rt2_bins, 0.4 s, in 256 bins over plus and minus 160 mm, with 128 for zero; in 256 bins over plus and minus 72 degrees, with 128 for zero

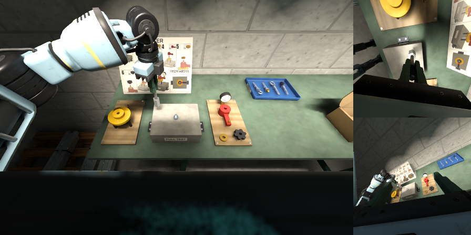R 107 -353 501, 96 18 -22, 10 -93 -35, 110. L 517 90 217, 0 0 -100, 93 -38 0, 11. Base. Head 0 53. Camera 128 0 541, 60 0 -80, 0 -100 0

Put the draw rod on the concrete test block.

0 128 128 128 128 128 128 0 100 68 128 128 129 160 255 128 128 128 128 128
